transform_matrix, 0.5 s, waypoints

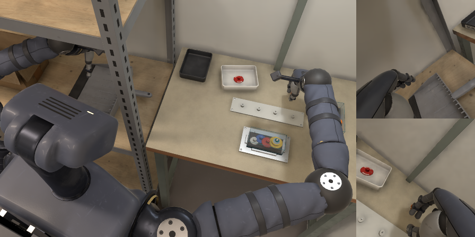R 674 -349 87, 0 0 -100, 98 22 0, 16, tips 15 31 124, 24 62 125, 7 62 125, -10 40 66, -21 39 60. L 498 300 100, 0 0 -100, -98 -18 0, 96, tips 15 12 123, 21 -106 124, 4 -106 125, -12 -107 122, -28 -104 102. Camera -77 -306 982, 47 24 -85, 44 -90 0
right matrix: -0.217 0.976 -0.003 0.674 0.976 0.217 0.002 -0.349 0.003 -0.002 -1.000 0.087; gripper: 0.016; thumb: 0.015 0.031 0.124; index: 0.024 0.062 0.125; middle: 0.007 0.062 0.125; ring: -0.010 0.040 0.066; little: -0.021 0.039 0.060
left matrix: 0.176 -0.984 0.000 0.498 -0.984 -0.176 -0.001 0.300 0.001 0.000 -1.000 0.100; gripper: 0.096; thumb: 0.015 0.012 0.123; index: 0.021 -0.106 0.124; middle: 0.004 -0.106 0.125; ring: -0.012 -0.107 0.122; little: -0.028 -0.104 0.102

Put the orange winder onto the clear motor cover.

right matrix: -0.241 0.971 0.004 0.746 0.971 0.241 0.001 -0.357 0.000 0.004 -1.000 0.057; gripper: 0.017; thumb: 0.015 0.030 0.125; index: 0.024 0.063 0.126; middle: 0.007 0.063 0.125; ring: -0.010 0.041 0.066
left matrix: 0.175 -0.985 -0.001 0.498 -0.985 -0.175 -0.002 0.300 0.002 0.001 -1.000 0.100
